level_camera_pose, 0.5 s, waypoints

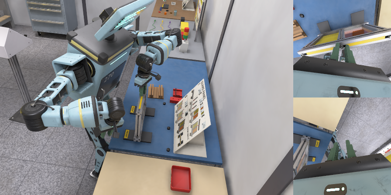R -143 813 713, -26 95 14, -82 -14 -55, 24. L 26 787 1019, 0 100 0, -54 0 -84, 18. Base. Camera 1043, 4 63 78, 100 -6 0
R464703428474595514418486445024 L507697505500600500446500416018 B500500500

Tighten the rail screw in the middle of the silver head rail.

L506697505500600500443500418000
